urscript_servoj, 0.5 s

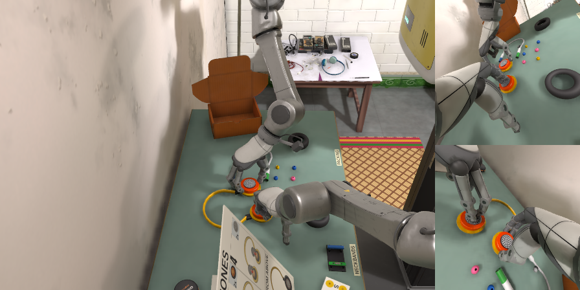R joints 78 13 -124 96 17 -56 125, 516 105 27, -1 0 -100, 93 37 0, 45, tips 14 20 134, 26 81 135, 7 82 135, -12 47 60. L joints 27 68 -74 118 39 -23 11, 456 247 39, 3 -3 -100, -50 86 -4, 104, tips 9 10 133, 26 -112 135, 7 -113 135, -11 -44 71. Torso joints 850. Camera 528 898 887, 7 -74 -67, -100 -3 -6
servoj([1.3660, 0.2240, -2.1697, 1.6837, 0.3052, -0.9711, 2.1761]) # right
rq_move(145) # right
set_thumb([0.014, 0.020, 0.134]) # right
set_index([0.026, 0.081, 0.135]) # right
set_middle([0.007, 0.082, 0.135]) # right
set_ring([-0.012, 0.047, 0.060]) # right
servoj([0.4665, 1.1944, -1.2863, 2.0650, 0.6824, -0.4013, 0.1888]) # left
rq_move(0) # left
set_thumb([0.009, 0.010, 0.133]) # left
set_index([0.026, -0.112, 0.135]) # left
set_middle([0.007, -0.113, 0.135]) # left
set_ring([-0.011, -0.044, 0.071]) # left
set_torso([0.850])

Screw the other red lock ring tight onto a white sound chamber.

servoj([1.3174, 0.2287, -2.1097, 1.6840, 0.3274, -1.0577, 2.1551]) # right
rq_move(141) # right
set_index([0.026, 0.083, 0.135]) # right
set_middle([0.006, 0.082, 0.135]) # right
servoj([0.4873, 1.1845, -1.3076, 2.0575, 0.7010, -0.4367, 0.1871]) # left
rq_move(2) # left
set_index([0.025, -0.112, 0.135]) # left
set_middle([0.007, -0.106, 0.137]) # left
set_torso([0.849])
